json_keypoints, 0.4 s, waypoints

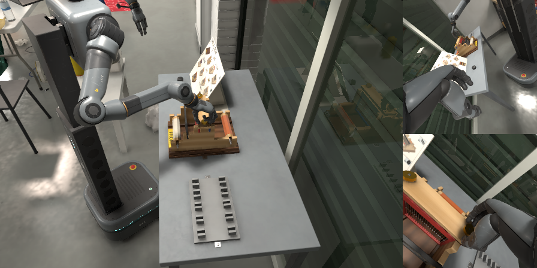R 316 -464 210, -1 0 -100, 90 -43 0, 34, tips 17 22 123, 26 72 124, 6 72 124, -13 40 67. L 516 417 247, 8 -9 -99, 16 98 -8, 52, tips 17 -12 124, 27 -81 125, 6 -81 125, -13 -40 66. Base. Camera -321 -1236 1105, 45 56 -70, 78 -63 0
{"right": {"points": [317.0, -464.1, 330.1, 292.0, -452.8, 210.2, 340.6, -475.8, 210.0], "thumb": [16.7, 21.6, 123.1], "index": [25.8, 71.8, 124.3], "middle": [5.6, 71.8, 124.4], "ring": [-13.1, 40.3, 66.5]}, "left": {"points": [506.9, 427.3, 365.9, 522.0, 452.1, 244.0, 510.5, 381.1, 249.5], "thumb": [16.8, -12.5, 123.7], "index": [26.7, -81.2, 124.7], "middle": [5.6, -80.9, 124.7], "ring": [-13.1, -40.2, 66.2]}, "base": [0.0, 0.0, 0.000]}

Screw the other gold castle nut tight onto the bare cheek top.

{"right": {"points": [315.8, -465.4, 331.3, 296.2, -467.6, 211.1, 337.2, -463.6, 211.4], "thumb": [16.7, 26.6, 123.1], "index": [25.5, 64.9, 124.3], "middle": [5.6, 64.1, 124.4], "ring": [-13.2, 40.4, 65.7]}, "left": {"points": [508.0, 427.0, 365.7, 523.0, 451.5, 243.8, 510.9, 380.9, 249.3], "thumb": [16.7, -12.6, 123.7], "index": [26.7, -81.4, 124.7], "middle": [5.6, -80.8, 124.7], "ring": [-13.4, -40.2, 65.6]}, "base": [0.2, 0.0, 0.000]}
